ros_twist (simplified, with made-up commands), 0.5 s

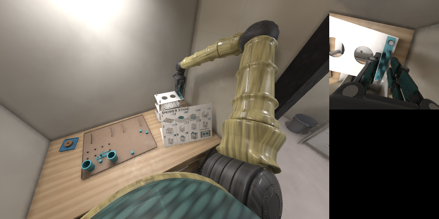R 727 -646 263, 0 -2 -100, -29 -96 2, 28. Base. Head -36 43. Camera 118 -50 828, 59 -42 -68, -58 -81 0

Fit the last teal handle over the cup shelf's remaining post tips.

twist: {linear: {x: -0.001, y: 0.013, z: 0.071}, angular: {x: 0.00, y: 0.00, z: 0.00}}
gripper: {position: 0.028}
cmd_vel: {linear: {x: 0.000, y: 0.000}, angular: {z: 0.000}}
head: {pan: 0.00, tilt: 0.00}
